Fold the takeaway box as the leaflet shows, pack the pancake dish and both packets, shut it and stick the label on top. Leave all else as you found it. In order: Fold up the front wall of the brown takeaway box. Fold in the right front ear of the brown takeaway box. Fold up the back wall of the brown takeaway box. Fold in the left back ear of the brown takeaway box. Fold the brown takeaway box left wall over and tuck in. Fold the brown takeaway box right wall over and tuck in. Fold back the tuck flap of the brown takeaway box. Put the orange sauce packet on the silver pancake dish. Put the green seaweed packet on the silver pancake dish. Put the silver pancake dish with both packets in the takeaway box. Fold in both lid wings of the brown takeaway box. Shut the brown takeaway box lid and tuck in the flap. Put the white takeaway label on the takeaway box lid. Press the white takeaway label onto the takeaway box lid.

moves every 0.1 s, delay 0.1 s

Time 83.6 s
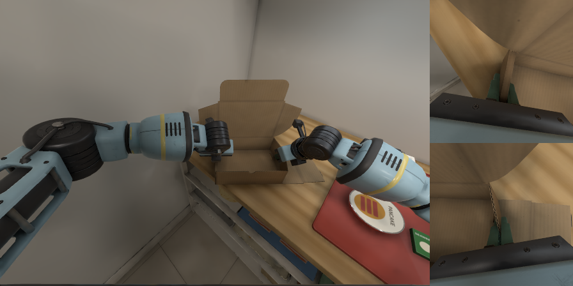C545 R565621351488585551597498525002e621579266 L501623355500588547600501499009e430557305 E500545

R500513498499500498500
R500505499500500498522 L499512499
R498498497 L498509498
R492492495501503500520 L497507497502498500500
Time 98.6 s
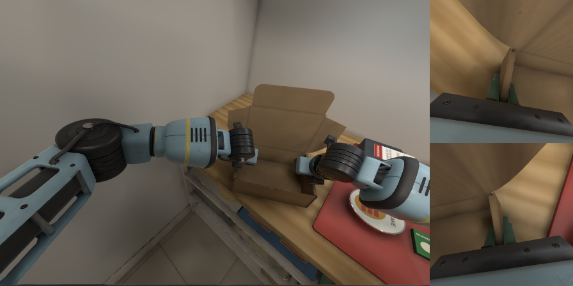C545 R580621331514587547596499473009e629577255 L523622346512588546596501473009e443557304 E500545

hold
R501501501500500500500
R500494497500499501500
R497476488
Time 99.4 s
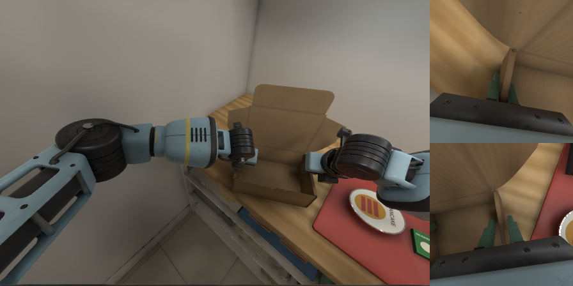C545 R578606324511588546597502474026e632571253 L523622347512588546596501473009e443557304 E500545

R504472499483515525503e506485498
R505473502482516529500
R505471503482517529500
R504471502481517529500
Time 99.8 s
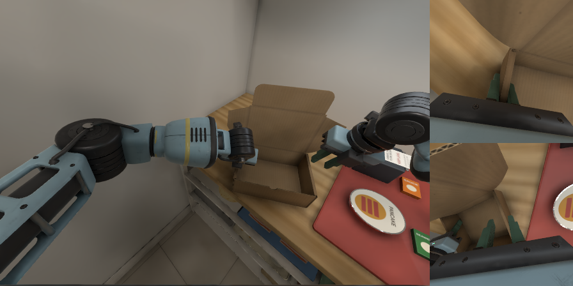C545 R579593322487595528585525454029e634565252 L523622346512588546596501473009e443557304 E500545

R503471502481517528500
R503471503482516528500
R503470504482516529500
R504470506481517529503
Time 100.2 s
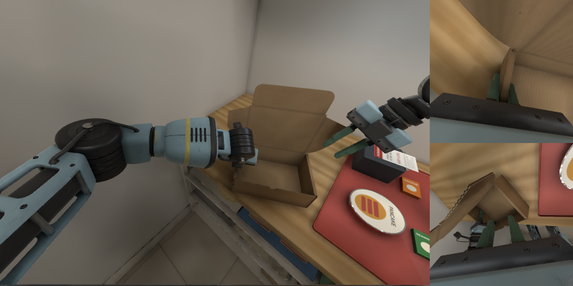C545 R580579322451586512554541427029e635563252 L523622346512588546596501473009e443557304 E500545

R504471509481517528500
R503473513482516528500
R502476517482516529500
R502480523482517529500
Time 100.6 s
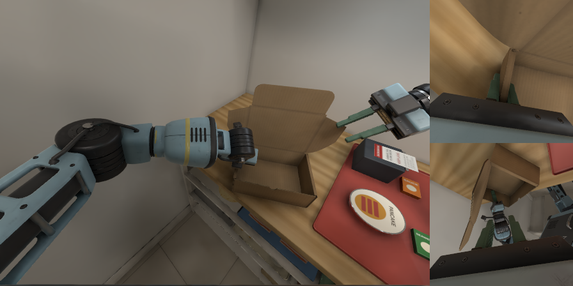C545 R582566326420560509516534407032e635565252 L523622346512588546596501473009e443557304 E500545

R500484528482517528495
R495486532482516528500
R487490531485514524489e492513506
R477497522492508514500
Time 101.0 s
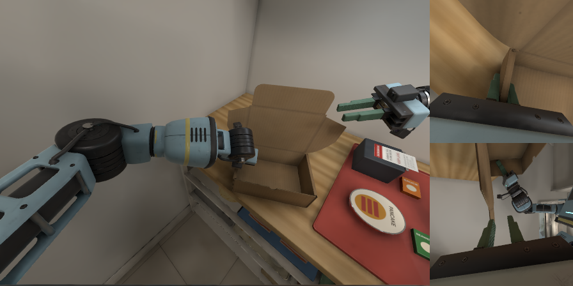C545 R582558337405524520482508402027e632570254 L523622346512588546596501473009e443557304 E500545

R476502512497503505484
R485504505
hold
R499503501
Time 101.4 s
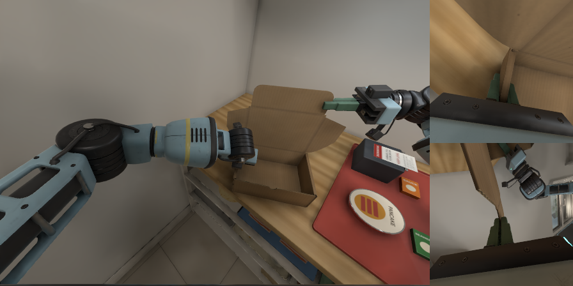C545 R574558343404513526474498404002e630574256 L523623347512588546596501474009e443557304 E500545

R499503500507500498500
R498504498524500494500
R497506496538499490500
R497508495543499489500
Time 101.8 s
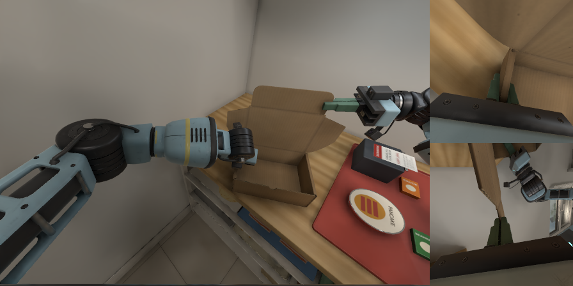C545 R574558343405513528473514405002e630575255 L523623347512588546597501474009e443557304 E500545

R497510496544500489500
R498512498545500489500e497519487
R498514500545500489500
R498516502545501488500
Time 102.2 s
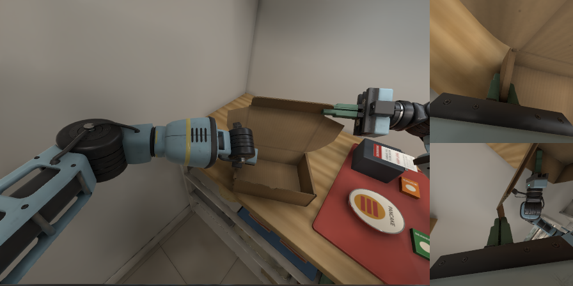C545 R574560340407509535481571432002e629582249 L523623347511588546597501474009e443557304 E500545

R498517504545501488500
R499518506544500489500
R498515504532500491500
R496505497503500498500
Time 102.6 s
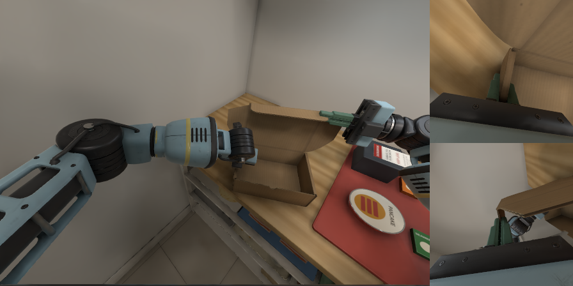C545 R574566341408500539496599491002e623593248 L523623347511588546597501474009e443557304 E500545

R495497491478500504500
R495493489468500507500
R496495492471500506530e517480492 L500509501502500499517
R497498496484499503500
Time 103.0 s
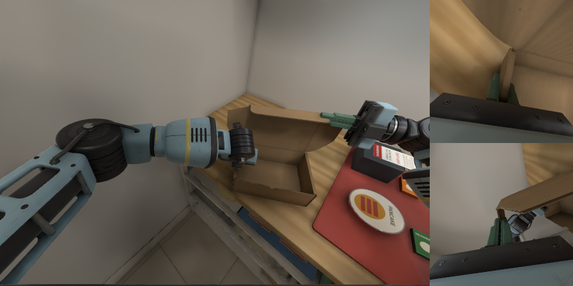C545 R573564337408503539492596474002e626591245 L523623347511588546597501474009e443557304 E500545

L500509501
R500501501500500500500
hold
hold
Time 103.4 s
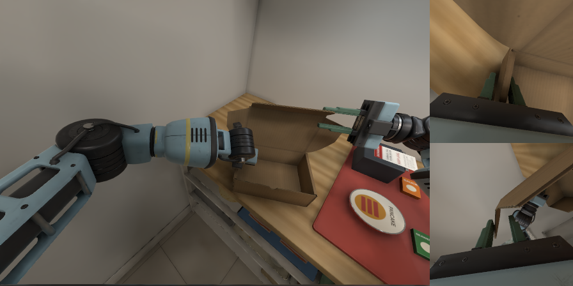C545 R572563336408505538489591461032e628588244 L523623346512588546597501474026e443557304 E500545

R508499497498500500500 L499503498
R527497488492500502500 L497487489
R535495484490500502500 L496477484
R522496489494500501500 L498480490
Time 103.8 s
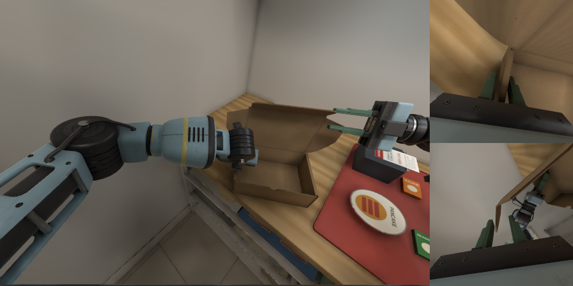C545 R579562332408506538487588454032e630586240 L522619343512588546597501474026e441556304 E500545

hold
hold
hold
hold
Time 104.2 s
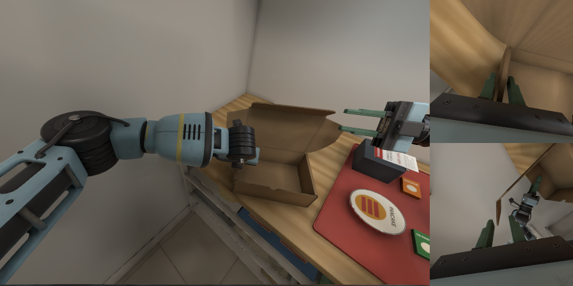C545 R582561331408507537487587452032e633583237 L522616342512587547597501475026e440553304 E500545

hold
R500501499 L500500499
L500500498
hold
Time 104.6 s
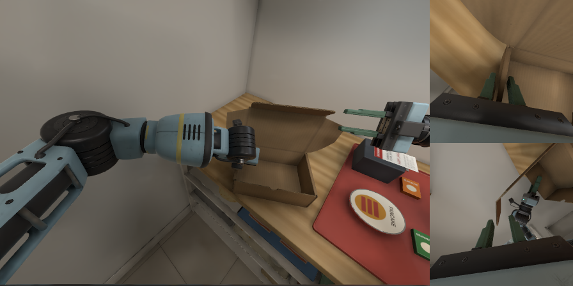C545 R582562330408507537487587452032e632583237 L522616341512587547597501474026e439553304 E500545

hold
R500501500
hold
R506504493499495496506 L499491496
R519512479498485487500 L497473487
R530518470498477480511 L499460481499501500495
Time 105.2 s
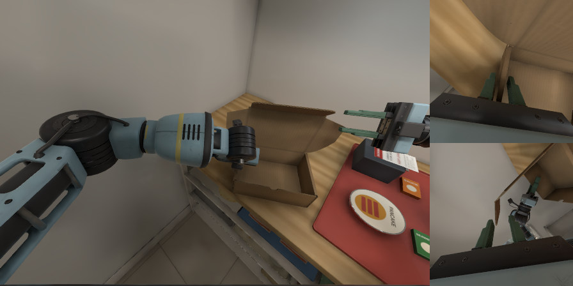C545 R583562329407509535490587451032e633583237 L521614340512587547597501474026e439552304 E500545

R532522470500474478500 L509459478499502499500
R530524474503474477506 L522467479498503499485
R529526478505474477500e499482521 L536479480497504498500
R527525482506475478506e501479516 L542491481496504498489
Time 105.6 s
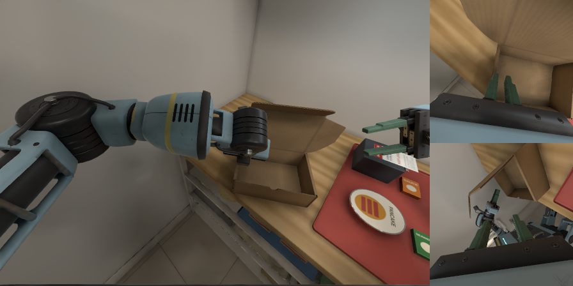C545 R596571317408539502534583455049e635574244 L525598332514588546596499472011e440544305 E500545

R524522485506478481500e503479510 L539501484497504498500
R520519487505481483500e505476504 L535506486498504498500
R520518488505482484506e507471500 L526506489498503498500
R523519488507481484500e507470498 L514504494499502499500
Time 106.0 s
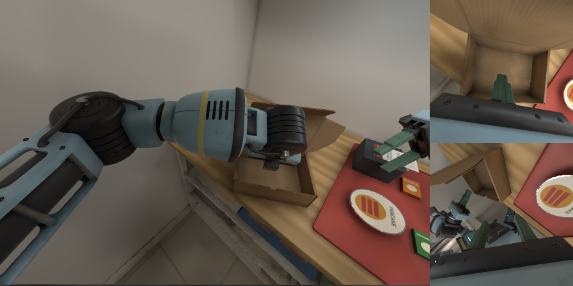C545 R606580309426564477568570478055e636565248 L542597324519589541594495466000e453544303 E500545

R526520488507480483506e505477497 L506503498
R532521489510478483500e505483493
R538523490513476483506e506489489
R544521492516474484500 L500500500
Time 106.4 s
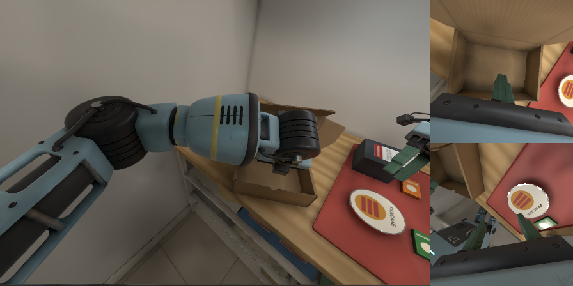C545 R617589304453582467585552508067e639554246 L546598322521590539593494465000e457545302 E500545

R548519495518474486505
R550518497519474488500
R551518499519475490504
R550517505518478491500
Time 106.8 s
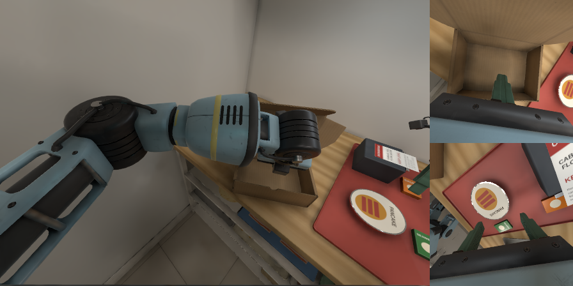C545 R637597301484596478582525551078e642551236 L546598322521589540593494465000e457545302 E500545

R548516513515482493500
R544516522510487495500
R539517529506492497500
R527521527
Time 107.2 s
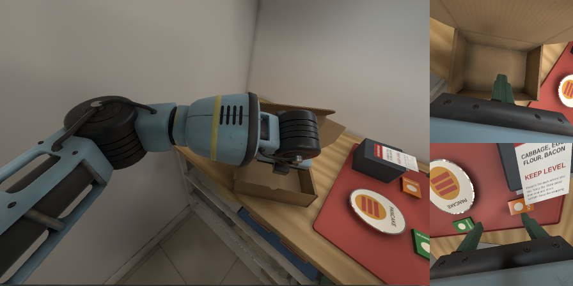C545 R659604305499600497567503574082e643550232 L546598322521589540593494465000e457545302 E500545

R515524519501499500500
R506518510
R501507504501500500500
hold
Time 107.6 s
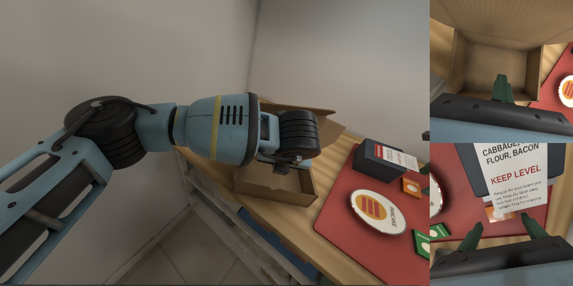C545 R667613313500600499564501577082e640555241 L546598322521589540593494465000e457545302 E500545

hold
hold
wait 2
R500499501
L499500501
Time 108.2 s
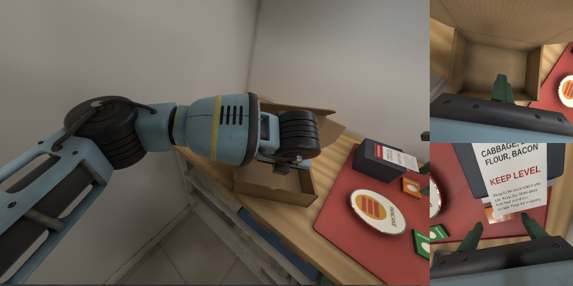C545 R667613313500600500564500577082e640555241 L546598322521589540593494465000e457545302 E500545

R499500501
hold
hold
R496513500
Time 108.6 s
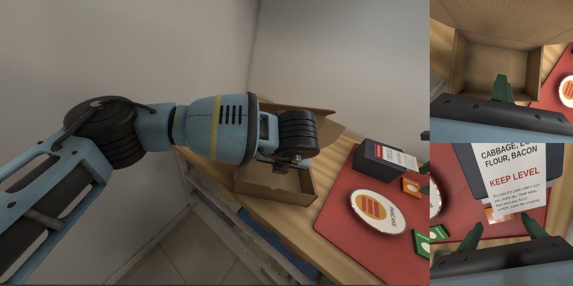C545 R667613313500600500564500577082e640556242 L546598322521589540593494465000e457545302 E500545

R493525499500501500500
R495525499
R499518499500500500483
R500510500
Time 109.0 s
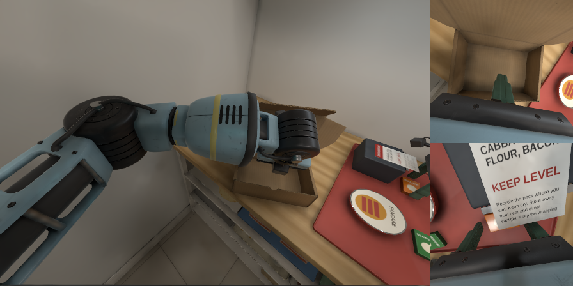C545 R665620313500600500565500576082e640558241 L546598322521589540593494465000e457545302 E500545

hold
hold
R500498500
R500483500500500500496
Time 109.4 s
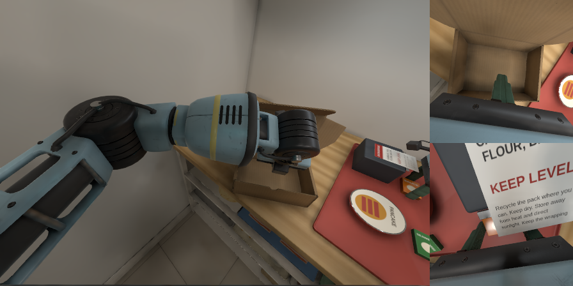C545 R665623313500600500564500577069e639558242 L546598323521589540593494465000e457545302 E500545

R500465500e503485498
R500456500e502485498
R499456499500501500500
R495460497500504500500
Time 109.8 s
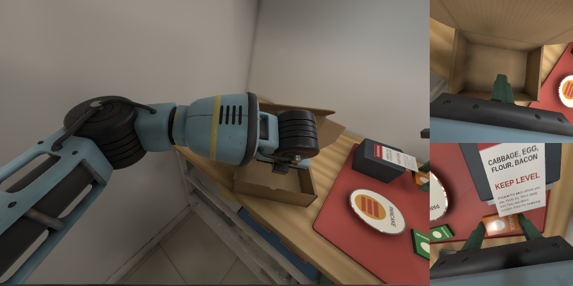C545 R665608313500600500565500576069e640554241 L546598323521589540593494465000e457545302 E500545

R488465495500508500500
R475477490500516500500
R465490485499523500500
R461498482499525501500
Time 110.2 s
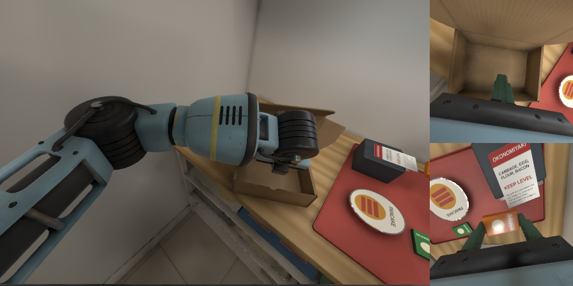C545 R657596310501600500577499563069e642551237 L546598323521590540593494465000e457545302 E500545

R460500482500526501500
R460499483500526501500
R459499483500526501500
R459499483500526501500 L500500500
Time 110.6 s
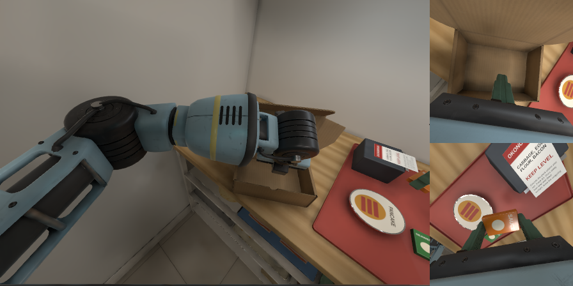C545 R640595304501600500595499530069e643548228 L546598323521589540593494465000e457545302 E500545

R460499483500526501500
R462503483499525501500
R466510485499523501500
R477524491500515501500
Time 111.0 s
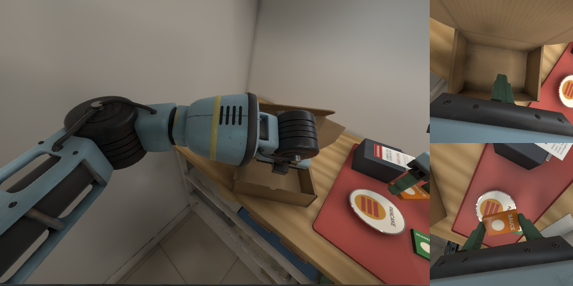C545 R623596297501600500600499492069e644546224 L546598323521589540593494465000e457545302 E500545

R490536496500507501500
R498538499
R499532500
R499518500
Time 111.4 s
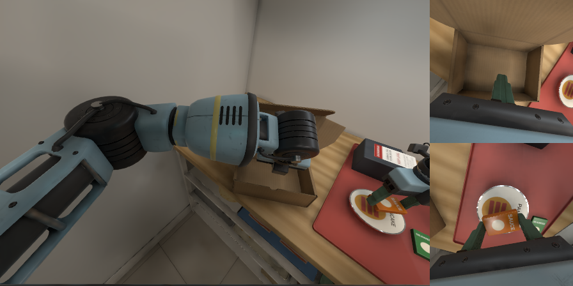C545 R619610295500600499598500482069e643547223 L546598323521589540593494465000e457545302 E500545

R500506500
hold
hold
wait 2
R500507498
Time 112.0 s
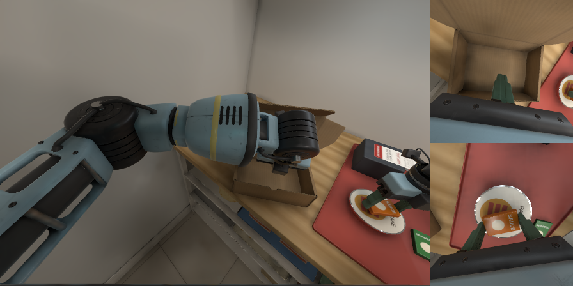C545 R619613295500600500598500482069e644547224 L546598323521589540593494465000e457545302 E500545

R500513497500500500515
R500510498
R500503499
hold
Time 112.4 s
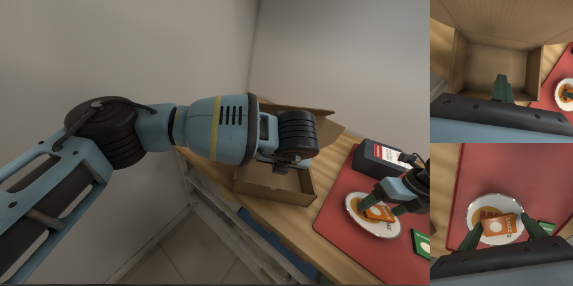C545 R619617294500600500598500482084e643548224 L546598323521589540593494465000e457545302 E500545

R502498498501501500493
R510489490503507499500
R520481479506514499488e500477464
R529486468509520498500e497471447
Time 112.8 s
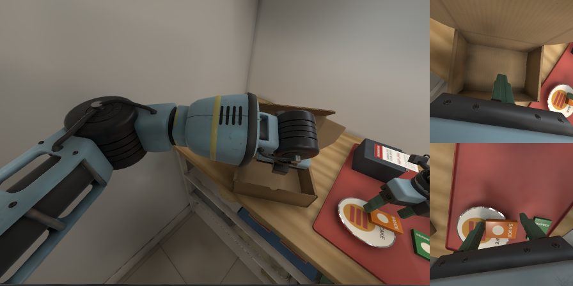C545 R622614291501600503597499475070e644545220 L546598323521590539593494465000e457545302 E500545

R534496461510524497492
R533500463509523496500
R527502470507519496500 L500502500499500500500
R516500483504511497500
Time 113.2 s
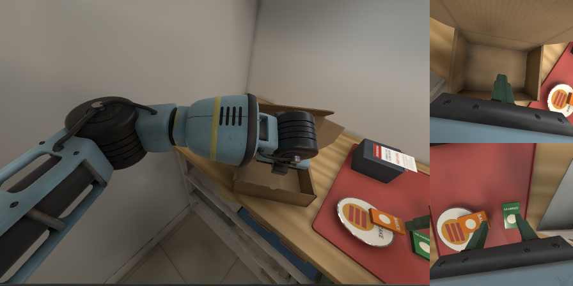C545 R635612276510598515584500445059e640533198 L546598323521590539593494465000e457545302 E500545

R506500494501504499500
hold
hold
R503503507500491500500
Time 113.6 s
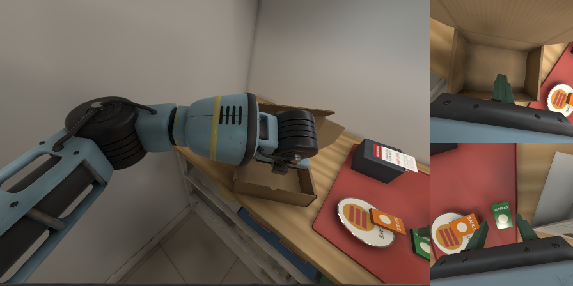C545 R638612273512598517580500440059e638530193 L546598323521590539593494465000e457545302 E500545

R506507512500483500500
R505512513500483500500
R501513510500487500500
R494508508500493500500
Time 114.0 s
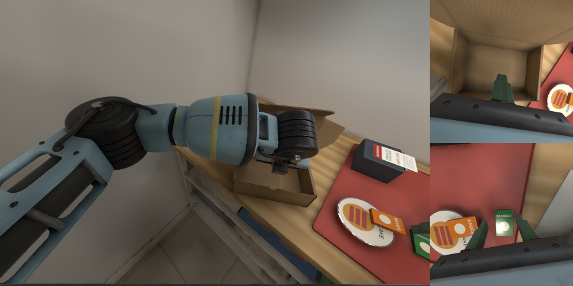C545 R639616277509598519591500458059e639531196 L546598323521590539593494465000e457545302 E500545

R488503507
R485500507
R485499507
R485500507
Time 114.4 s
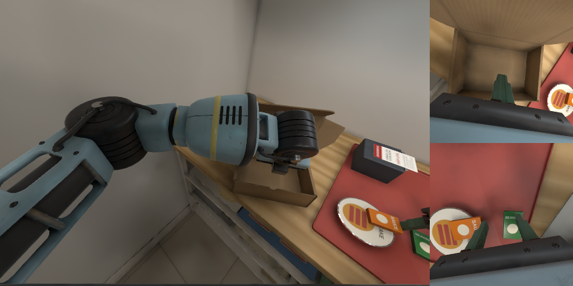C545 R635617280508598519592500461058e641533200 L546598323521590539593494465000e457545302 E500545

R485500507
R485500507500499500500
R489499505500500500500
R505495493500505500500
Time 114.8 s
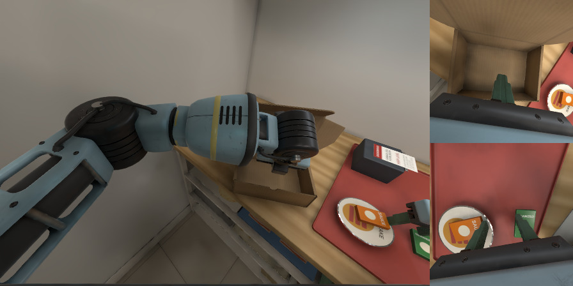C545 R628617284508598519592500461059e642535204 L546598323521590539593494465000e457545302 E500545

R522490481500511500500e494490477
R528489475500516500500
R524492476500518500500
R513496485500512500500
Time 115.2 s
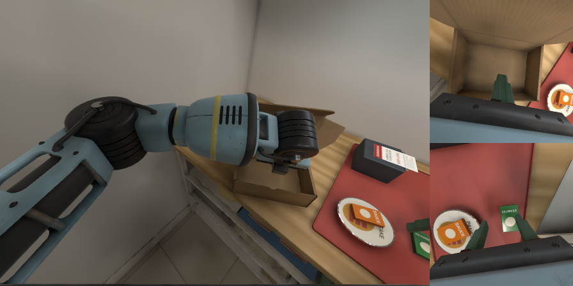C545 R636613276511598517584500445059e640532197 L546598323521590539593494465000e457545302 E500545

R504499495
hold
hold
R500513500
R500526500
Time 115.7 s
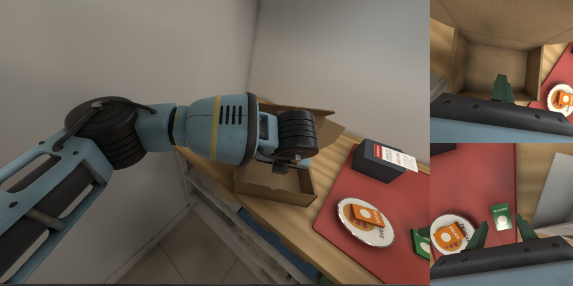C545 R638612273513598517580500440059e638530193 L546598323521590539593494465000e457545302 E500545

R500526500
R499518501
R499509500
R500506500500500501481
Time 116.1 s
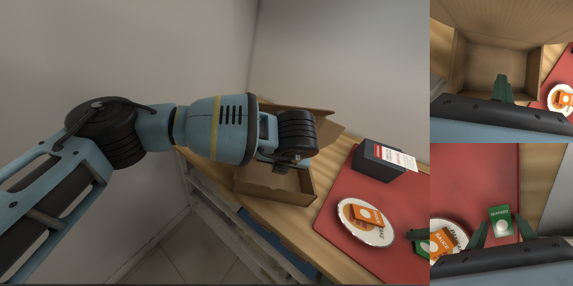C545 R639621273513598516580500440059e640531197 L546598323521590539593494465000e457545302 E500545

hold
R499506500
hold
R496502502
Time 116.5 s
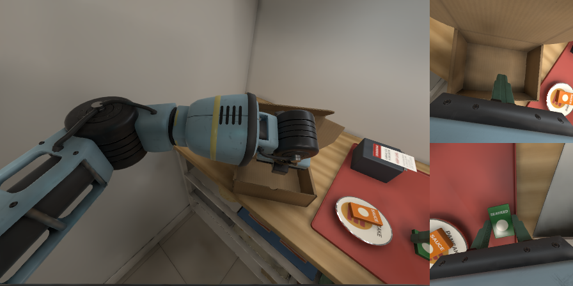C545 R639622273514598516580498439044e640532198 L546598323521590539593494465000e457545302 E500545

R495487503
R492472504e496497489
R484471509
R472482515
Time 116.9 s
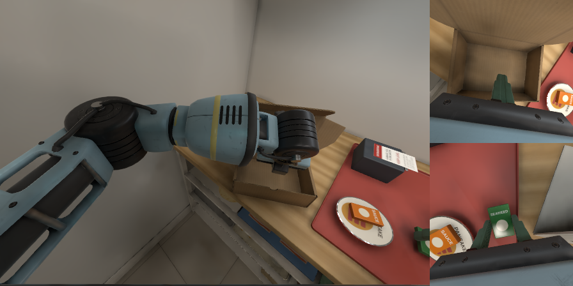C545 R638616273512598516580500440044e639530195 L546598323521590539593494465000e457545302 E500545

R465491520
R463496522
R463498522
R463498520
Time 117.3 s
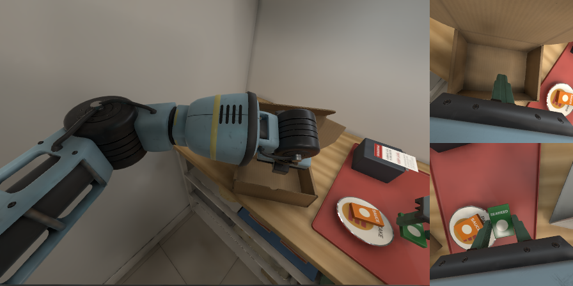C545 R624610281512598516580500440044e641535203 L546598322521590539593494465000e457545302 E500545

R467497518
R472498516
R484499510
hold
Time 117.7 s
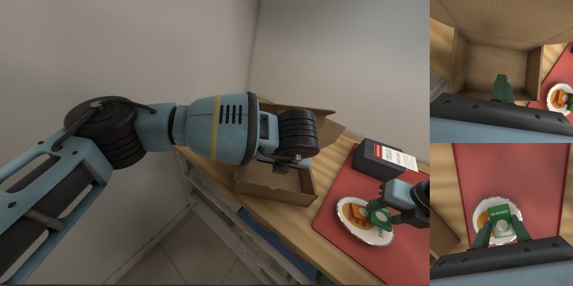C545 R610609290512598516580500440044e644543217 L546598322521590539593494465000e457545302 E500545

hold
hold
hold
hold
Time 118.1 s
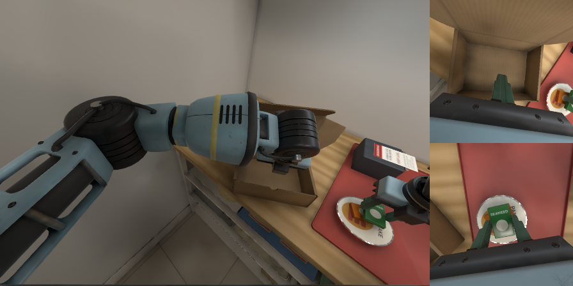C545 R609609291512598517580501440044e644544218 L546598322521590539593494465000e457545302 E500545

R499507500
R498513500500500499515
R499510501
hold
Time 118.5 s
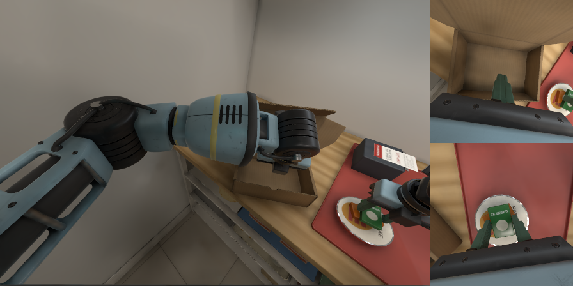C545 R608613291513598516580500439051e644545219 L546598322521590539593494465000e457545302 E500545

R500500500
R499497501500499500490
R498482506501494500500
R496468514503488501473
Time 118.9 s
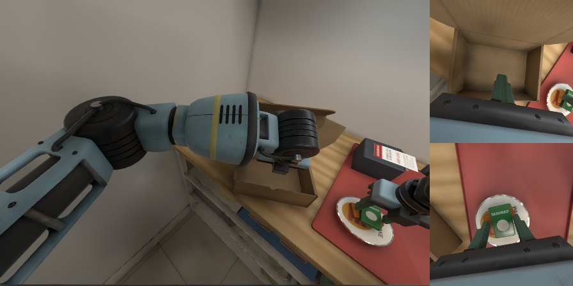C545 R608612292513598517581500441048e644545220 L546598322521590539593494465000e457545302 E500545

R491473524506479501500
R487486533508471501465
R486493537509468501500
R487494535508469501500
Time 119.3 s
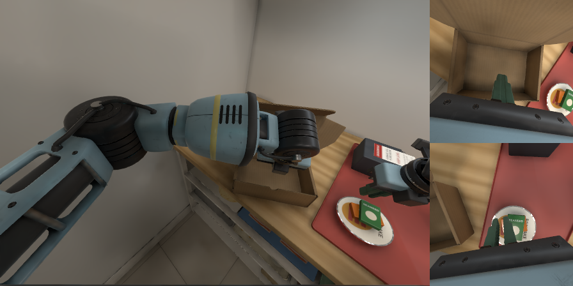C545 R604602303503596528596505472003e644546222 L546598322521590539593494465000e457545302 E500545

R491496521505481501500
R497499507502493501500
R500500500501499500500
hold
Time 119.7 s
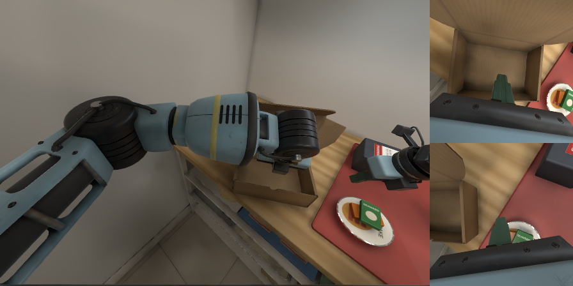C545 R601601311495594534600507496000e643548226 L546598322521590539593494465000e457545302 E500545

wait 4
R500500499
hold
hold
hold
